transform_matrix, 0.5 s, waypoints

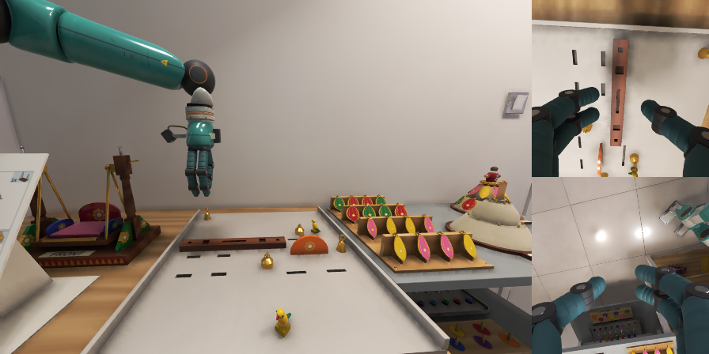R 363 -407 328, 1 1 -100, -65 76 0, 29, tips 0 -24 145, 12 23 146, -12 23 147. L 355 464 179, -1 0 -100, 65 76 0, 42, tips 0 30 145, 12 -29 147, -12 -29 147. Base. Head 46 11. Camera 173 67 285, 68 70 -20, 72 -70 0
right matrix: -0.762 -0.648 0.012 0.363 -0.648 0.762 0.012 -0.407 -0.017 0.001 -1.000 0.328; gripper: 0.029; thumb: 0.000 -0.024 0.145; index: 0.012 0.023 0.146; middle: -0.012 0.023 0.147
left matrix: -0.757 0.654 -0.006 0.355 0.654 0.757 -0.002 0.464 0.003 -0.005 -1.000 0.179; gripper: 0.042; thumb: 0.000 0.030 0.145; index: 0.012 -0.029 0.147; middle: -0.012 -0.029 0.147
base: 0.000 0.000 0.000
head: 0.798 0.200

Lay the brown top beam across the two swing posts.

right matrix: -0.762 -0.648 0.012 0.363 -0.648 0.762 0.012 -0.407 -0.017 0.001 -1.000 0.327; gripper: 0.030; thumb: 0.000 -0.024 0.146
left matrix: -0.757 0.654 -0.001 0.403 0.654 0.757 -0.001 0.418 0.000 -0.002 -1.000 0.071; index: 0.012 -0.029 0.146; middle: -0.012 -0.029 0.146
head: 0.796 0.200
